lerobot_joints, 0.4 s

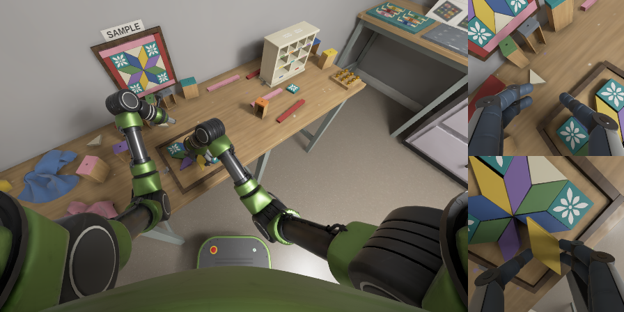R joints -38 19 99 24 -86 146, 472 146 63, 0 0 -100, -21 -98 0, 37, tips 0 -27 145, 12 26 147, -12 27 146. L joints 16 20 108 37 -111 66, 642 316 143, 58 15 -80, -17 -94 -30, 41, tips 0 29 146, 12 -28 146, -12 -28 147. Torso joints 598. Base. Head 0 60. Camera 101 2 747, 50 0 -87, 0 -100 0
{"right_j1.pos": -38.5, "right_j2.pos": 19.2, "right_j3.pos": 99.3, "right_j4.pos": 23.9, "right_j5.pos": -85.7, "right_j6.pos": 145.9, "right_grip.pos": 29, "right_thumb_x.pos": 0.0, "right_thumb_y.pos": -27.4, "right_thumb_z.pos": 145.2, "right_index_x.pos": 11.5, "right_index_y.pos": 26.5, "right_index_z.pos": 146.5, "right_middle_x.pos": -11.5, "right_middle_y.pos": 26.6, "right_middle_z.pos": 146.3, "left_j1.pos": 16.0, "left_j2.pos": 20.5, "left_j3.pos": 107.8, "left_j4.pos": 36.8, "left_j5.pos": -110.5, "left_j6.pos": 65.5, "left_grip.pos": 32, "left_thumb_x.pos": 0.0, "left_thumb_y.pos": 29.4, "left_thumb_z.pos": 145.6, "left_index_x.pos": 11.5, "left_index_y.pos": -28.0, "left_index_z.pos": 146.4, "left_middle_x.pos": -11.5, "left_middle_y.pos": -28.3, "left_middle_z.pos": 146.9, "t1.pos": 597.7, "forward.pos": 0.0, "left.pos": 0.0, "turn_left.pos": 0.0, "pan.pos": 0.0, "tilt.pos": 59.9}

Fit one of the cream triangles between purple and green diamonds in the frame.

{"right_j1.pos": -41.4, "right_j2.pos": 19.5, "right_j3.pos": 95.8, "right_j4.pos": 23.9, "right_j5.pos": -82.8, "right_j6.pos": 144.8, "right_grip.pos": 18, "right_thumb_x.pos": 0.0, "right_thumb_y.pos": -17.8, "right_thumb_z.pos": 142.6, "right_index_x.pos": 11.5, "right_index_y.pos": 18.0, "right_index_z.pos": 144.5, "right_middle_x.pos": -11.5, "right_middle_y.pos": 19.6, "right_middle_z.pos": 144.7, "left_j1.pos": 13.6, "left_j2.pos": 16.3, "left_j3.pos": 111.6, "left_j4.pos": 7.7, "left_j5.pos": -110.3, "left_j6.pos": 23.6, "left_grip.pos": 32, "left_thumb_x.pos": 0.0, "left_thumb_y.pos": 28.9, "left_thumb_z.pos": 145.7, "left_index_x.pos": 11.5, "left_index_y.pos": -27.7, "left_index_z.pos": 146.4, "left_middle_x.pos": -11.5, "left_middle_y.pos": -28.2, "left_middle_z.pos": 147.0, "t1.pos": 597.8, "forward.pos": -0.1, "left.pos": 0.0, "turn_left.pos": 0.0, "pan.pos": 0.2, "tilt.pos": 59.9}
